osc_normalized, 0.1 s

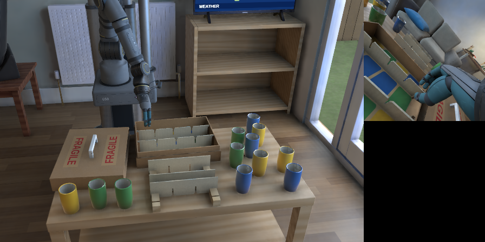R 395 134 577, 8 0 -100, 100 2 8, 20, tips 13 23 104, 18 55 105, 4 55 105. Base. Camera 1583 107 1256, -86 12 -49, 14 99 0

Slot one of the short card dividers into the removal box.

[0.000, 0.000, 0.000, 0.000, 0.000, 0.000, 0.52, 0.000, 0.000, 0.000, 0.000, 0.000, 0.000, 0.000, 0.000, 0.000, 0.015, 0.005, 0.000]
